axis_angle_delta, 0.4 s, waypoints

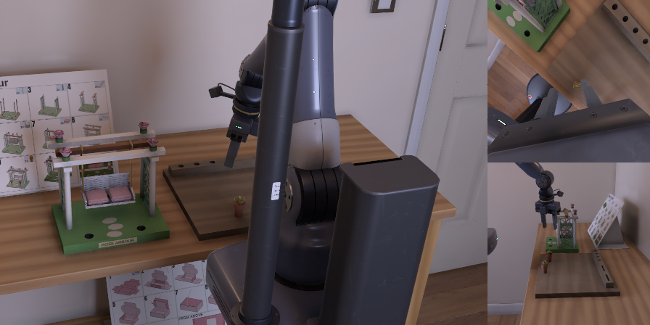R 445 18 190, 7 18 -98, 86 -50 -3, 47. Base. Camera -956 584 1021, 80 -34 -49, -35 -93 8

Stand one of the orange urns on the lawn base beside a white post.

position: -1.0 -4.5 -6.3; rotation: 0.10 -0.13 0.99 15.0
base: 0.0 0.0 0.0
